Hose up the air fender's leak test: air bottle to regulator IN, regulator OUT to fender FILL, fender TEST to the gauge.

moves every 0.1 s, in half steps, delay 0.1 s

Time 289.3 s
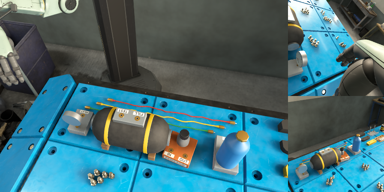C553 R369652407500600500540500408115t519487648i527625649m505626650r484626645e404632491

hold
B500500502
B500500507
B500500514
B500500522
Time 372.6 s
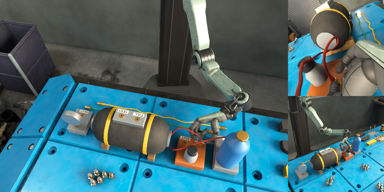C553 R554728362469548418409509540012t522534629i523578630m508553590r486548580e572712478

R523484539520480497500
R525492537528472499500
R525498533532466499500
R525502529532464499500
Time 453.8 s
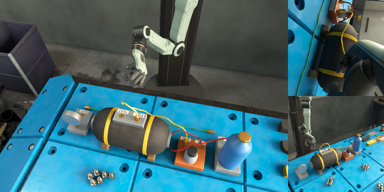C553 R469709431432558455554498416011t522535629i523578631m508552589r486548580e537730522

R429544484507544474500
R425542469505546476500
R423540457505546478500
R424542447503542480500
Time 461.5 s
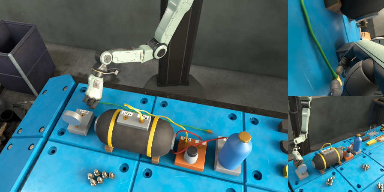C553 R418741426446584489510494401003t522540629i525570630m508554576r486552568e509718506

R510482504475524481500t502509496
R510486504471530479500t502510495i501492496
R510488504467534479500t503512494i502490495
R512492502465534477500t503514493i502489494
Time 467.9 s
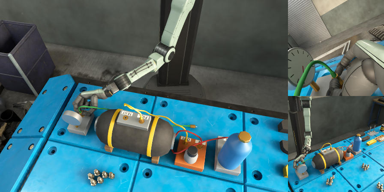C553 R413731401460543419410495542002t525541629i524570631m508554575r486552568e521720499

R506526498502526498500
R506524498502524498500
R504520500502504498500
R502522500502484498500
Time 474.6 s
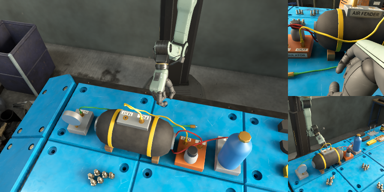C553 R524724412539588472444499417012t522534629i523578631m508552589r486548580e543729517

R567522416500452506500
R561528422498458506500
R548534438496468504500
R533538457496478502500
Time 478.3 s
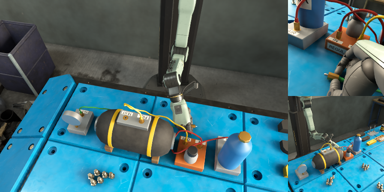C553 R549745389541591491488496401002t523540627i524569630m508552579r486549571e543726503

R498480510500498502500i503486493r500501498
R493470524502494506500t502509496i502490495m500501498r500501498
R485464541504490512500t501507498i500493497r500502498
R474460555505488518500t501508497i500492496m500501499r500501499
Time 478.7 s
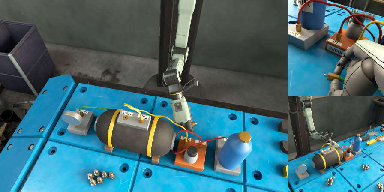C553 R548741392539592493490496401002t522540628i526569630m508554576r486551568e543726503

R460458561505484526500t501510496i501491495
R444456558503480536500t502512494i502489494
R430452548501478542500t502514494i502488494
R421448537498476546500t503515493i503487493
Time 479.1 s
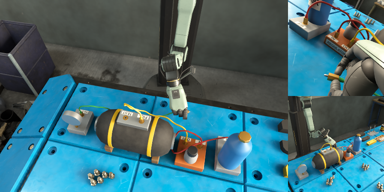C553 R539732405521598498502497400003t522539628i524569630m508554575r486552567e542726504

R419448529496474548500t503516492i503485491
R421446525494474546500
R423444521490472546500
R425444519488468544500i501485492
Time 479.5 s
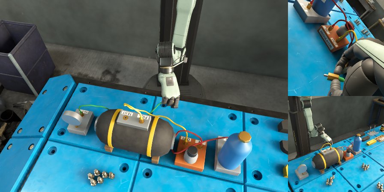C553 R520721412487599494521497402002t522540628i526569630m508554575r486552567e538725500

R429444518487468542500
R429446516485468539500
R431450514483466537500
R434452512479464533500
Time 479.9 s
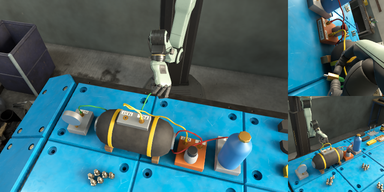C553 R503708415460589477545497411002t522540628i527568630m508554575r486552567e533724499

R434454510477462529500
R434456508477460527500
R434460504477458525500
R432462500477458523500
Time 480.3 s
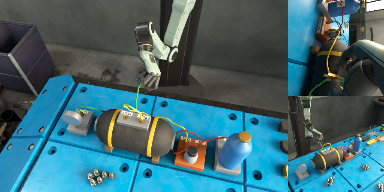C553 R488697416452572450570497429002t522540628i527568630m508554575r486552567e524722502

R432466494477458519500
R430470486477456515500
R433472480478456511500
R435476476480458507500t504516492i500486492
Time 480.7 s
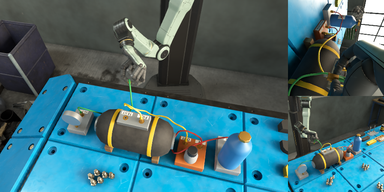C553 R473688413464554424590499456002t522540628i527568630m508554575r486552567e510717503

R441482468484464505500t504515493i500487493
R447486458486470506500t504512495i500490495
R454490448490476506500t503508497i499494498
R458496439492484504500t503509496i499493497
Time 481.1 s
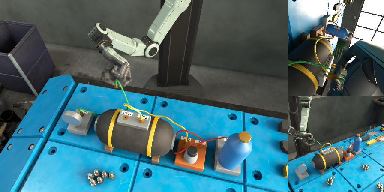C553 R461683406486541410599499484003t523540628i527569631m508554575r486552567e496707497

R468500441496492502500t502510495i500491495
R479502457498498500500t502512494i502490494
R489502476t502514493i502488493
Rt502513494i502489494
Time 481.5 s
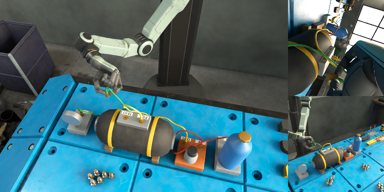C553 R454683394494537407600499493003t524540628i524569631m508554575r486552567e488697490

Rt502511495i502491495
Rt501508497i501494497
hold
hold
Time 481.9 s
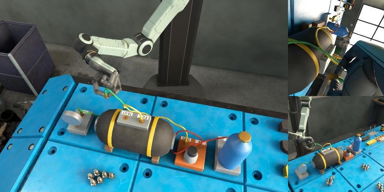C553 R453683393493537407600500493003t524540628i524569631m508554575r486552567e488697490

hold
R502500498
hold
R500500500500498500500
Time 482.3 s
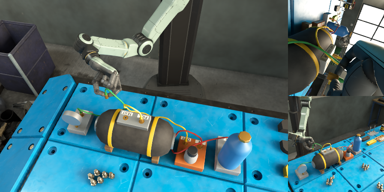C553 R453683392493537407600500492003t524540628i524569631m508554575r486552567e488697490

hold
hold
R500500492
R499500480
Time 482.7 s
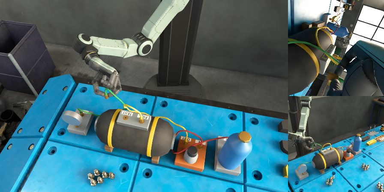C553 R453683392494537407600500493003t524540628i524569631m508554575r486552567e488696489

R495502464502500500500
R492502452
R492502444t501509496i501492496
R498502440502502500500t502510495i502491495
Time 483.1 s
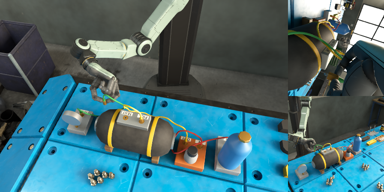C553 R452684383494538408600499494003t524540628i524569631m508554575r486552567e487692485

R510504448t502512495i502489495
R520504457t502513494i502488494
R529500469i502489494
R535500477t501508497i501493497
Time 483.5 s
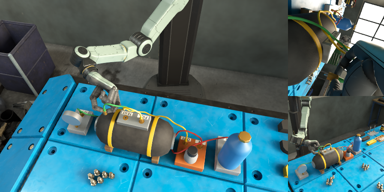C553 R454685372494539408600500493003t524540628i524569631m508554575r486552567e487687479

R537502485t499508497i501492496
R536500489
R534500493i502491496
R532500495t501511495i502490495
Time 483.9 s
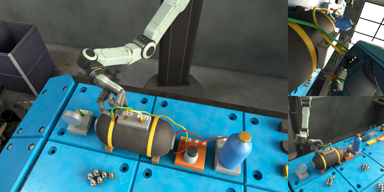C553 R462685369493539408600500493003t522539629i524569631m508554575r486552567e492690477

R530498497t502513494i502488494
R530498499t501509496i501492496
R526496505t502510496i502491496
R522494509t502509496
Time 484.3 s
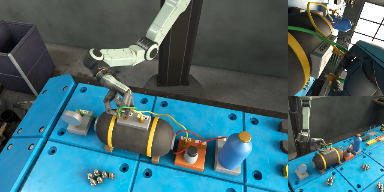C553 R469684369494539408600500493003t522539629i524569631m508554575r486552567e495693477

R520494511t502511495i502490495
R516496509t502513494i502488494
R512496504t502515493i502487493
R508498502t502516492i502486492
